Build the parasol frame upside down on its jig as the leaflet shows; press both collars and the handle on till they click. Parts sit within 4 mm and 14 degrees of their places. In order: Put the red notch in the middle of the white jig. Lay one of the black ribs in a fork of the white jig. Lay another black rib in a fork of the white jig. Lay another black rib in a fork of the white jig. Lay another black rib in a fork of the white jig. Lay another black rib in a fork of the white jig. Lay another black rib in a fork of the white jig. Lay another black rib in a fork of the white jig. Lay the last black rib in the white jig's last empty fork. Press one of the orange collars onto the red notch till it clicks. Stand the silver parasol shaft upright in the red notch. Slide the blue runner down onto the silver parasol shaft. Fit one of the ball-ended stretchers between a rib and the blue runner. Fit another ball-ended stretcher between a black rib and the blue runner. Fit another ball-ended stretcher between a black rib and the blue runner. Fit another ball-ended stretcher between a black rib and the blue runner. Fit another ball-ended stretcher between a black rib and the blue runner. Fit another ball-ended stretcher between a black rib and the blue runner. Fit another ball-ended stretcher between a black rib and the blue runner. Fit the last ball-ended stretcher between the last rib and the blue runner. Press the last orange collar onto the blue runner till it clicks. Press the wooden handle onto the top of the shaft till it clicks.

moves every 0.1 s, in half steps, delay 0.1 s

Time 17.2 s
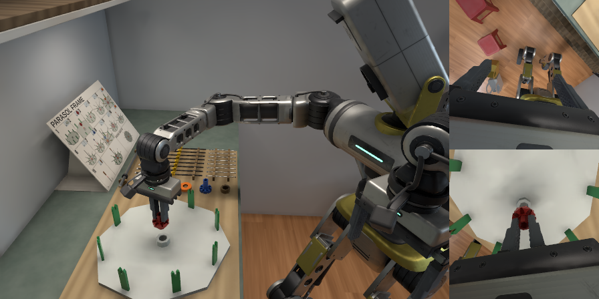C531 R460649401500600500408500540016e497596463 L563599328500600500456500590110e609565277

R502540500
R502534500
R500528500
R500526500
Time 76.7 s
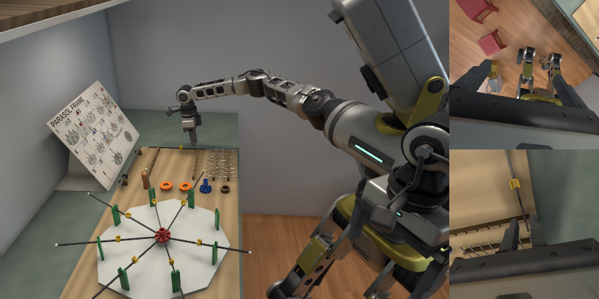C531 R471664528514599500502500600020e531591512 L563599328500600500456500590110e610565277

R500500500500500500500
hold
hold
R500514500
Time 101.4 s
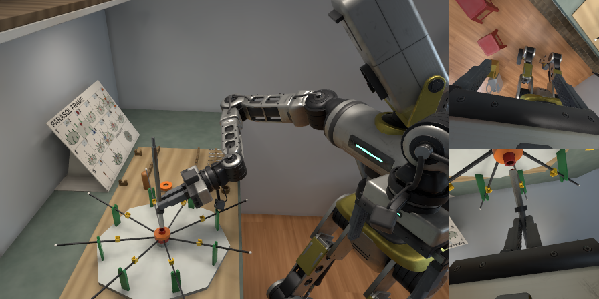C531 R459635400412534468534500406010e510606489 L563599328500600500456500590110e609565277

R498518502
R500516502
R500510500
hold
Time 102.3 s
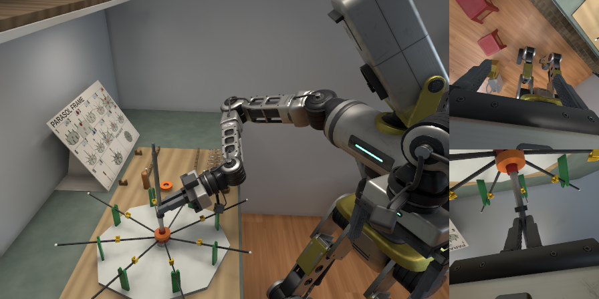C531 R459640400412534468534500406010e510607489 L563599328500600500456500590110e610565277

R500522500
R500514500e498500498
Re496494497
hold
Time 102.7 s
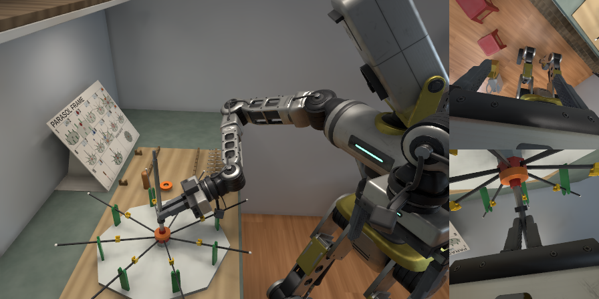C531 R459644400412534468534500406010e510609488 L563599328500600500456500590110e610565277

hold
R500500500500500500525
hold
hold
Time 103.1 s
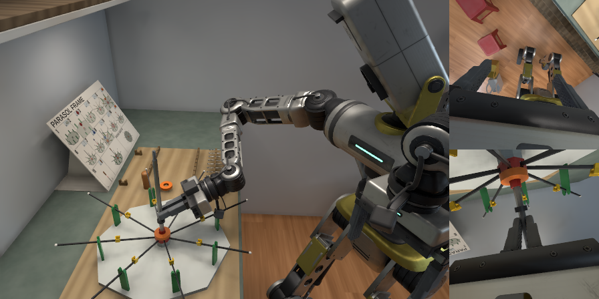C531 R459644400412534468534500406018e510608488 L563599328500600500456500590110e609565277

hold
R504498501
R519484508500502498500
R533468520499506494500
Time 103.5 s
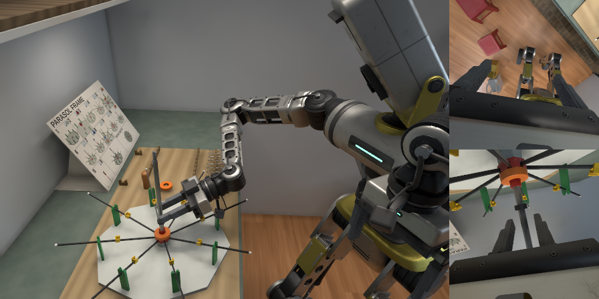C531 R459644401412534468534500406035e510608488 L563599328500600500456500590110e609565277

R532464540495522480500
R521472556491540465500
R512480561490550455500
R508486561489552451500
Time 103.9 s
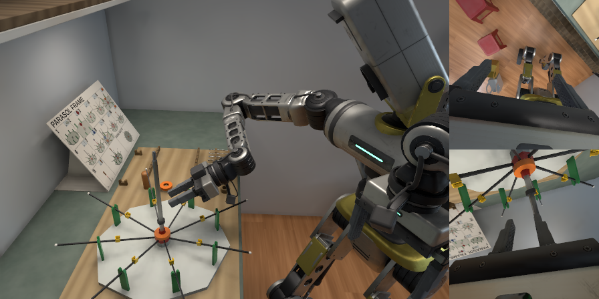C531 R465637410414549484514491401035e511604491 L563599328500600500456500590110e609565277

R506490560489552451500
R506490560489552451500
R508488557487554451500
R510488557486554451500
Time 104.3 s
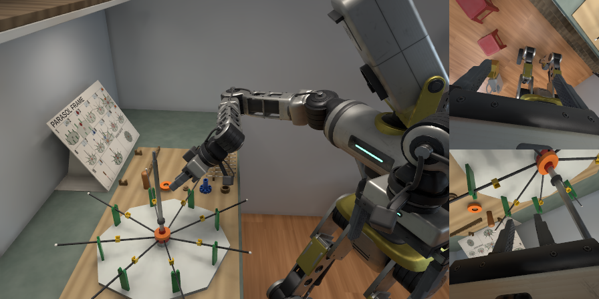C531 R467635423436576507472485405035e509600490 L563599328500600500456500590110e609565277

R512492557484552452500
R516496556480552454500
R522500558475552461500
R526506559469552466500
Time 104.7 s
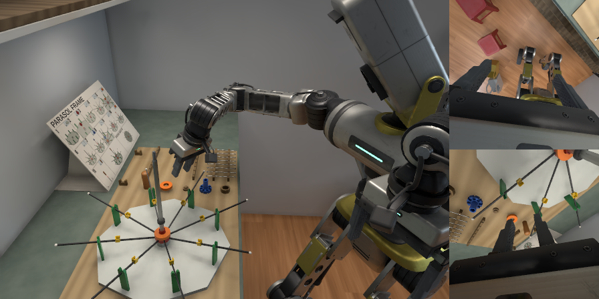C531 R470633435470595514434490426035e510597492 L563599328500600500456500590110e609565277

R530514561462552473500
R534520560455552480500
R536524560452550486500
R536524560452550490500
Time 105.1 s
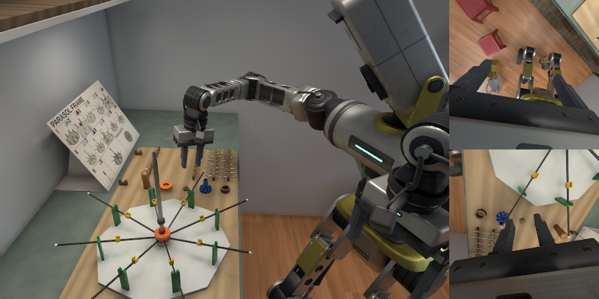C531 R476637448490599491409487460035e523592507 L562599328500600500456500590110e610565277

R536524560452550490500e618422555
R534524558450552490500e610434536
R532524558451552492500e604450525
R528524559453550494500
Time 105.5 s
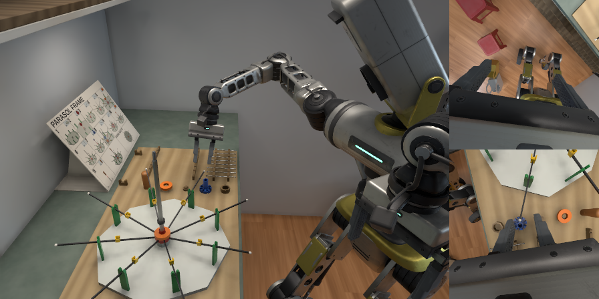C531 R484642460488591460401487502035e548577519 L563599328500600500456500590110e609565277

R523528551459544493500
R517534540465536495500
R510548517475526495500
R502560500484516498500
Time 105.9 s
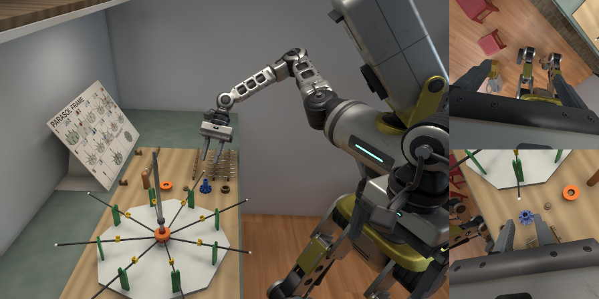C531 R489649471475577442406497535035e563573521 L563599328500600500456500590110e610565277

R496558486492508499500
R494546487
R497526490
hold
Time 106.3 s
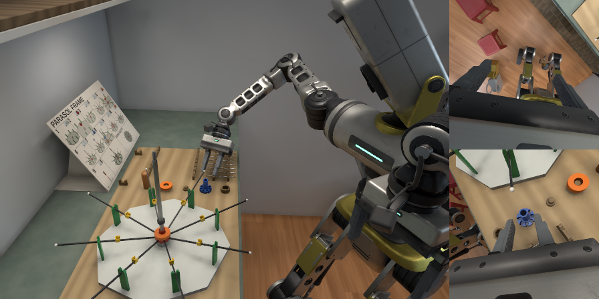C531 R488660468473574439408500540035e560578522 L563599328500600500456500590110e610565277

hold
R500500500
R500502498
R494514489
R491526479
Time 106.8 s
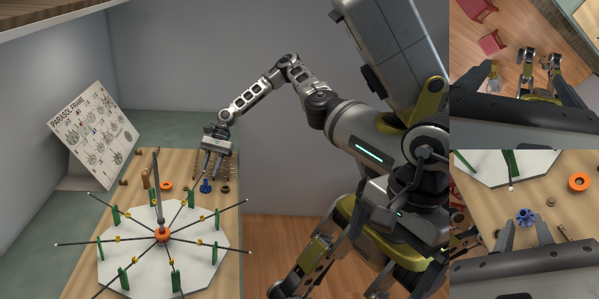C531 R488660468473574439408499540035e559578522 L563599328500600500456500590110e610565277

R489532475
R489528477
R494516487
R497504496500500500473
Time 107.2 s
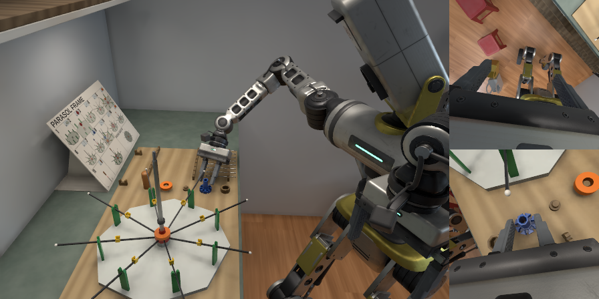C531 R486666463473574439408500540035e552581521 L563599328500600500456500590110e609565277

hold
R500500500
hold
R500496500
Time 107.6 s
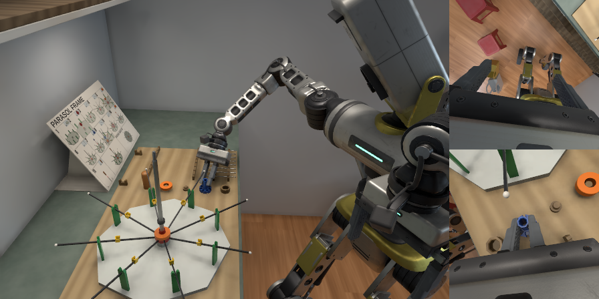C531 R485667463473574439408500540016e552581521 L563599328500600500456500590110e609565277

R500472502
R503444506
R509420523
R515406536
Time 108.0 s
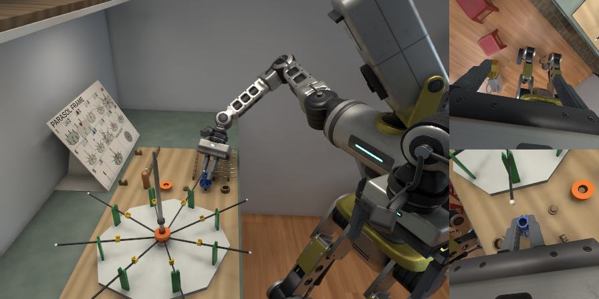C531 R486659464473575439408500540016e555579521 L563599328500600500456500590110e609565277

R511392525
R502384502
R491384475
R482390452
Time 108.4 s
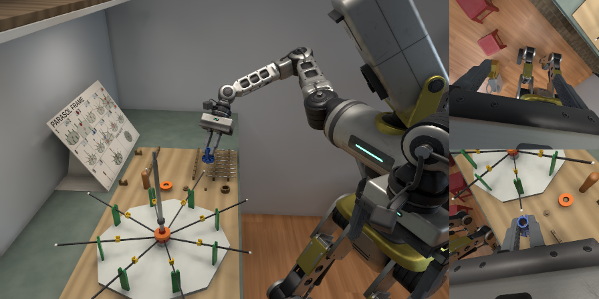C531 R487635467473575439408499540016e567572521 L563599328500600500456500590110e609565277

R473402433
R467412420
R466418414
R466418412
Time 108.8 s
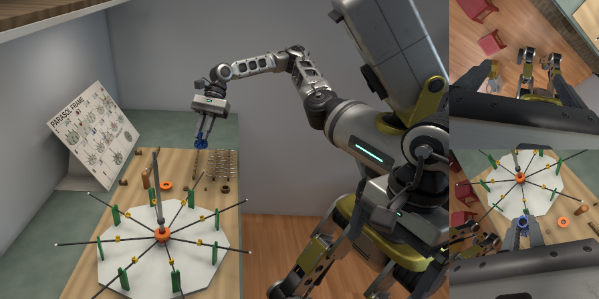C531 R481615453473575439408500540016e561571521 L563599328500600500456500590110e609565277

R464418412
R464420412
R467426418
R468430424
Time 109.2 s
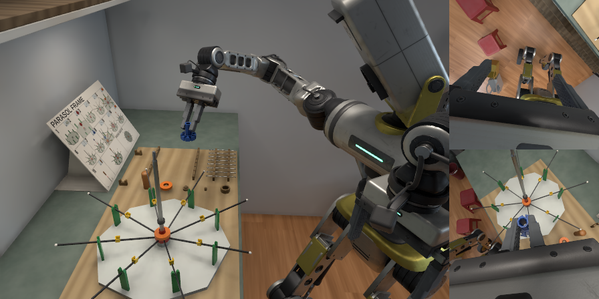C531 R474598434473575439408500540016e540579517 L563599328500600500456500590110e609565277

R465436420
R464444408e384526388
R463466400
R461488402
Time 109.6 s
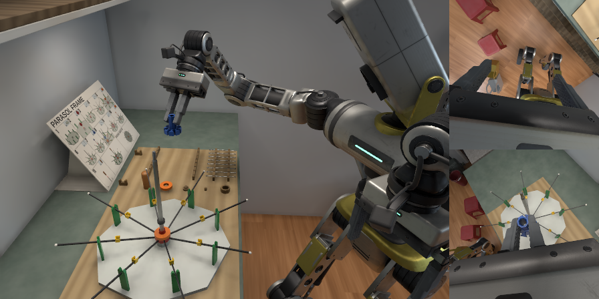C531 R467585416473575439408500540016e513593497 L562599328500600500456500590110e609565277

R465504418
R473510437
R485508462
hold
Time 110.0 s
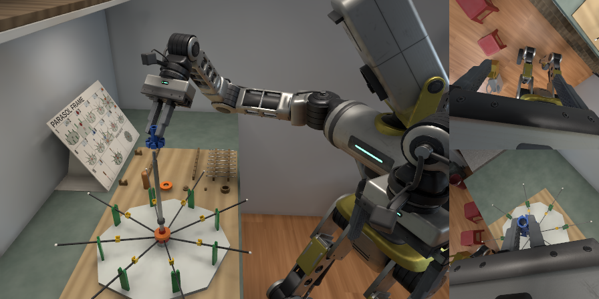C531 R460585400473575439408500540016e502593480 L563599328500600500456500590110e609565277

hold
hold
hold
R498510502
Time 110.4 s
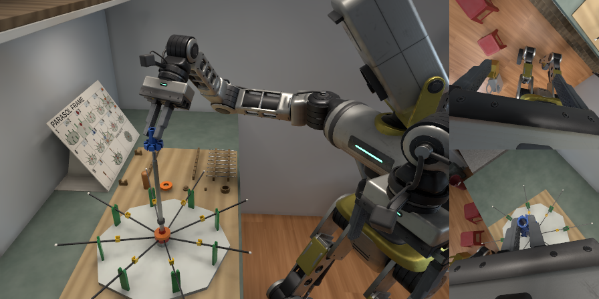C531 R460585399473574439408500540016e502593479 L563599328500600500456500590110e609565277

R496520503
R496524503
R498520502
R500512500
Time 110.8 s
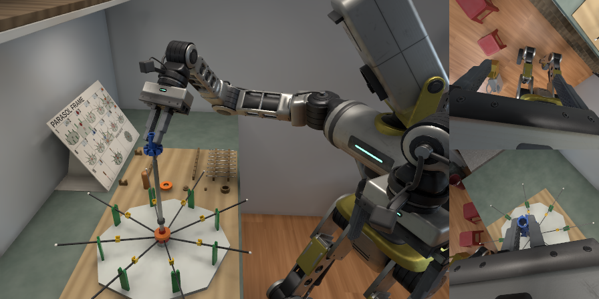C531 R459589400473574439408500540016e502595480 L563599328500600500456500590110e609565277

hold
hold
hold
R500516500
R500534500
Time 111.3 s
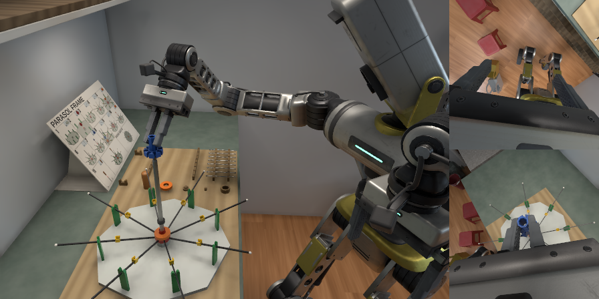C531 R459590399473574439408500540016e503595481 L563599328500600500456500590110e609565277

R500546502
R500550502
R500566500
R500584500
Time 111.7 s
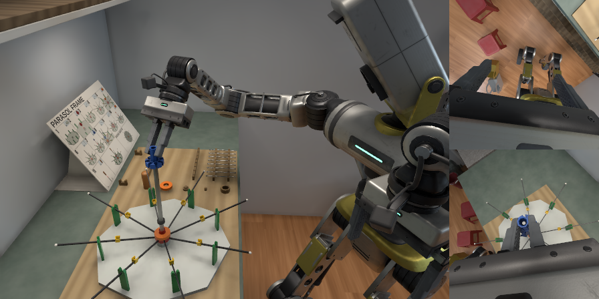C531 R459599400473574439408500540016e505599484 L563599328500600500456500590110e609565277

R500594500
R500598500
R500598500
R502596500
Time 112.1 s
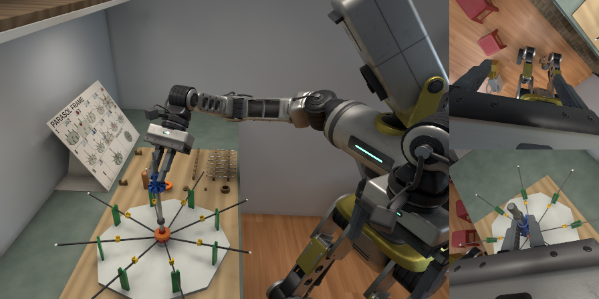C531 R459619399473574439408500540016e510606489 L563599328500600500456500590110e609565277

R502588500
R500576502e513514508
R498558502
R500540500
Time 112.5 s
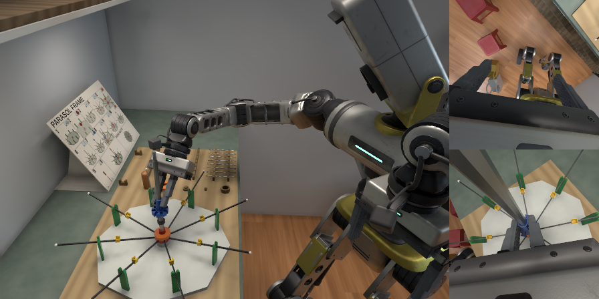C531 R459637399473574439408500540016e514611491 L563599328500600500456500590110e609565277

R500520500
R500506500
hold
hold
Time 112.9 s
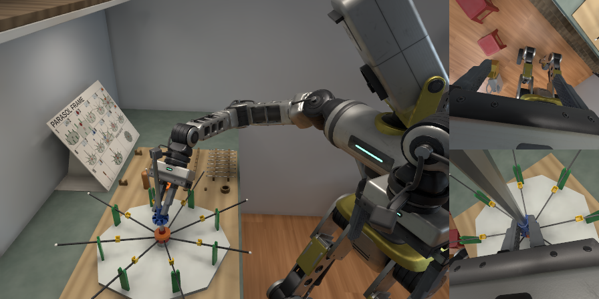C531 R459643400473574439408500540016e515612492 L563599328500600500456500590110e609565277

R500500500500500500519
hold
hold
hold
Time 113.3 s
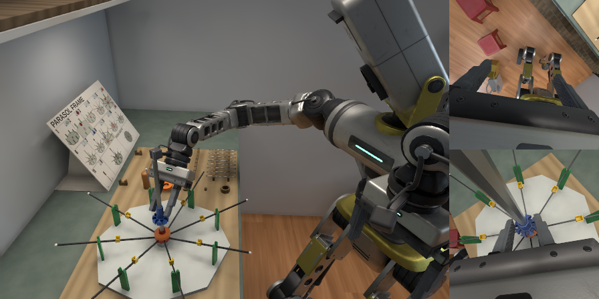C531 R459643400473574439408500540035e515613492 L563599328500600500456500590110e609565277

R503488508
R511466523
R520448546502504498500
R532442572507512493500
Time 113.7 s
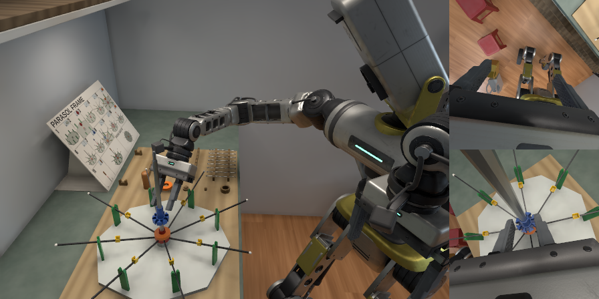C531 R461638403473574439408500540035e515611494 L562599328500600500456500590110e609565277

R543460593512524486500
R550494606519538477500
R553522614523548473500
R556532616524552471500
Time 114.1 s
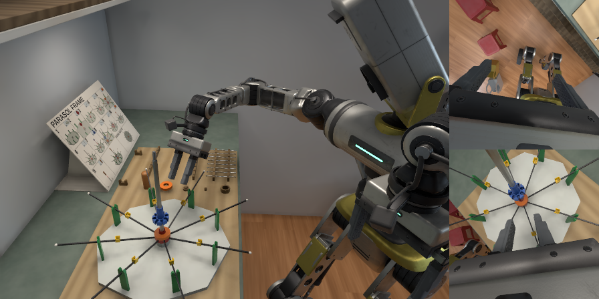C531 R470633423471584454420505559035e524597507 L563599328500600500456500590110e609565277

R560536617526554470500
R560536619526554470500
R560534617526554468485
R562532615524552469500
